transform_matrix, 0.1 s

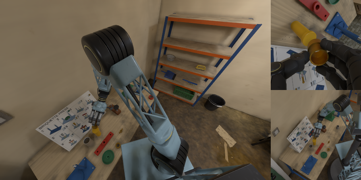R 409 411 998, -51 46 -72, -78 11 62, 30, tips 0 -23 175, 30 17 177, 0 31 179, -30 11 174. Camera 18 184 1695, 67 -18 -72, -25 -97 0
matrix: -0.364 -0.777 -0.514 0.409 -0.881 0.109 0.461 0.411 -0.302 0.621 -0.724 0.998; gripper: 0.030; thumb: 0.000 -0.023 0.175; index: 0.030 0.017 0.177; middle: 0.000 0.031 0.179; ring: -0.030 0.011 0.174

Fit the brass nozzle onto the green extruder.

matrix: -0.381 -0.802 -0.459 0.434 -0.816 0.058 0.575 0.359 -0.435 0.594 -0.677 1.002; gripper: 0.016; thumb: 0.000 -0.005 0.168; index: 0.030 0.010 0.174; middle: 0.000 0.007 0.171
